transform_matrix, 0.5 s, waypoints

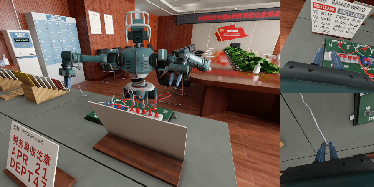R 408 -449 200, 17 -10 -98, 37 93 -3, 15. L 480 271 268, 66 -29 -70, -40 -92 0, 30. Base. Camera 1227 173 512, -92 -12 -38, -12 99 -1
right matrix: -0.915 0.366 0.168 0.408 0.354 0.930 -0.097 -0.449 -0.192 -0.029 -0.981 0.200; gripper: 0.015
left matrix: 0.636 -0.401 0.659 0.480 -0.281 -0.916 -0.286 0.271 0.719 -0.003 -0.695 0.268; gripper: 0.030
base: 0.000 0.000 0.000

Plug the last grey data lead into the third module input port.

right matrix: -0.884 0.344 -0.316 0.323 0.332 0.939 0.092 -0.281 0.328 -0.024 -0.944 0.197; gripper: 0.000
left matrix: 0.636 -0.401 0.659 0.480 -0.281 -0.916 -0.287 0.271 0.719 -0.003 -0.695 0.268
